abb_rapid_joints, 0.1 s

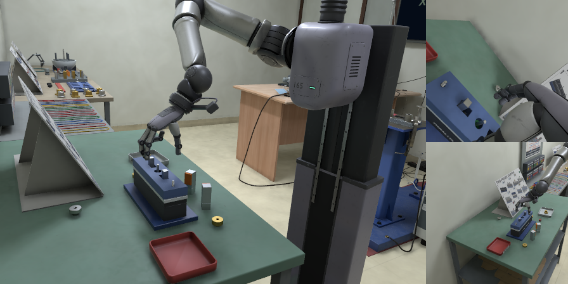R joints 125 43 33 125 47 53 -72, 472 -141 144, 0 0 -100, 99 -17 0, 70, tips 13 -2 105, 20 81 106, 5 80 106, -8 34 55. Torso joints 827. Base. Camera 886 547 436, -61 -73 -31, -78 63 5
MoveAbsJ [124.5,42.8,33.4,125.0,47.5,52.9,-72.0], vmax, fine, tool0;
g_MoveTo 69.7;
Set_thumb [12.5,-1.7,104.8];
Set_index [20.0,80.7,105.5];
Set_middle [5.0,80.5,105.5];
Set_ring [-8.3,33.5,55.4];
Set_torso [826.8];
Set_base [0.0,0.0,0.0];

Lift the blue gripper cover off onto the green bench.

MoveAbsJ [123.8,44.6,31.7,123.6,45.4,50.7,-73.6], vmax, fine, tool0;
g_MoveTo 69.5;
Set_thumb [12.5,-1.9,104.7];
Set_index [20.0,81.1,105.4];
Set_middle [5.0,80.7,105.1];
Set_ring [-8.6,33.5,55.6];
